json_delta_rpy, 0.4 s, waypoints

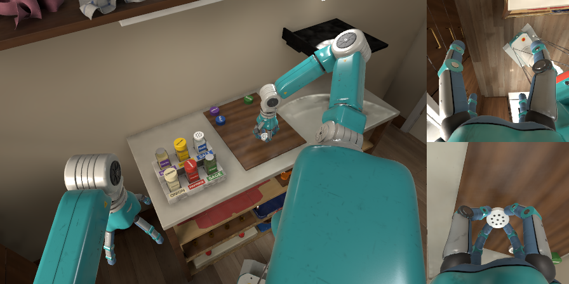R 269 -502 813, -1 -1 -100, 51 -86 0, 33, tips 0 -23 122, 23 0 122, 0 23 123, -23 0 122. L 444 126 1088, 0 0 -100, 0 -100 0, 126, tips 0 73 123, 73 0 123, 0 -73 123, -73 0 123. Base. Camera 153 285 1659, 28 -60 -75, -93 -36 -5

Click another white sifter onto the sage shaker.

{"right": {"position": {"x": 56.5, "y": 79.6, "z": 56.3}, "rotation": {"roll": 0.0, "pitch": 0.1, "yaw": 13.6}, "grip": 0.14, "thumb": {"thumb_x": 0.0, "thumb_y": 11.9, "thumb_z": -5.0}, "index": {"index_x": -16.9, "index_y": 0.0, "index_z": -7.3}, "middle": {"middle_x": 0.0, "middle_y": -17.5, "middle_z": -7.6}, "ring": {"ring_x": 17.1, "ring_y": 0.0, "ring_z": -7.1}}, "left": {"position": {"x": 0.3, "y": -0.1, "z": -0.2}}, "base": {"forward": 0.1, "left": 0.0, "turn_left": 0.0}}
